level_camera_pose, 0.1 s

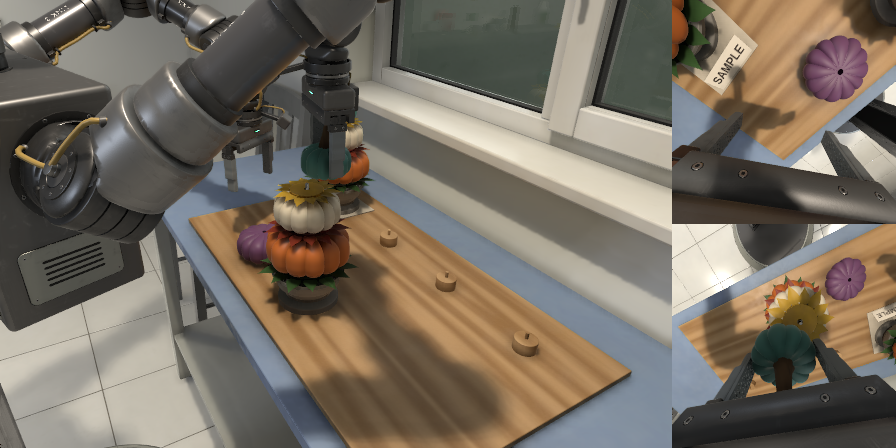R -10 290 756, 0 100 0, -34 0 94, 78. L -178 439 1035, 0 100 0, -50 0 -86, 110. Base. Camera 583, 1 47 88, 100 -2 0
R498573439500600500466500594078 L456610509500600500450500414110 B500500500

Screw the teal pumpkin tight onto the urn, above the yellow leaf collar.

R491574444500600500466500594068 L455610509
